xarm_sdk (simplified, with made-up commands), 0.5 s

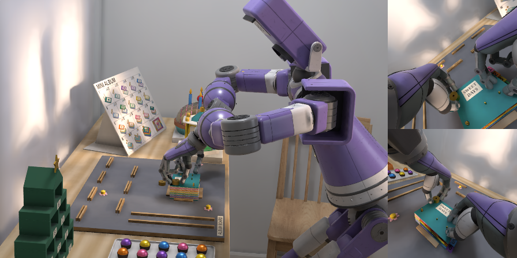R 435 18 76, -10 33 -94, 95 31 0, 14, tips 15 33 124, 23 61 125, 6 62 125, -10 41 66. L 476 111 77, 0 0 -100, -100 9 0, 23, tips 15 -27 124, 24 -66 125, 6 -66 125, -10 -40 66. Base. Camera 365 1854 763, 4 -96 -28, -100 -5 6
right.set_servo_cartesian([434.9, 18.4, 76.2, 179.7, -20.0, 108.1])
right.set_gripper_position(123)
right.move_thumb(15.2, 32.7, 123.9)
right.move_index(23.4, 61.1, 125.3)
right.move_middle(6.2, 62.0, 124.7)
right.move_ring(-9.8, 40.5, 66.1)
left.set_servo_cartesian([476.5, 111.4, 76.7, 179.8, 0.1, -95.1])
left.set_gripper_position(208)
left.move_thumb(14.7, -27.4, 124.3)
left.move_index(24.2, -66.0, 125.2)
left.move_middle(6.3, -65.8, 125.4)
left.move_ring(-9.8, -39.8, 66.2)
base.move(0.0, 0.0, 0.0)

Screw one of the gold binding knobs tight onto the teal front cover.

right.set_servo_cartesian([434.9, 18.3, 74.8, 179.9, -20.0, 108.1])
right.set_gripper_position(129)
right.move_thumb(15.2, 32.5, 123.9)
right.move_index(23.3, 61.1, 125.3)
right.move_middle(6.2, 63.5, 126.1)
right.move_ring(-9.8, 40.8, 65.7)
left.set_servo_cartesian([476.2, 111.4, 76.3, 179.6, 0.2, -92.4])
left.set_gripper_position(139)
left.move_thumb(14.7, -32.3, 124.3)
left.move_index(24.2, -61.0, 125.2)
left.move_middle(6.3, -60.8, 125.4)
left.move_ring(-9.8, -39.8, 65.9)
base.move(-0.1, 0.0, 0.0)
